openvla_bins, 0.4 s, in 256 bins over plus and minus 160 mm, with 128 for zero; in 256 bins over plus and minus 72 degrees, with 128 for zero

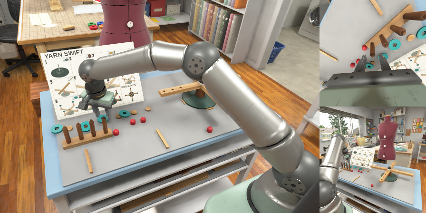R -226 33 891, -1 66 75, -97 -17 14, 38. Base. Camera 714, 5 -78 -62

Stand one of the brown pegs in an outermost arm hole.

127 152 147 127 128 128 88 128 128 128
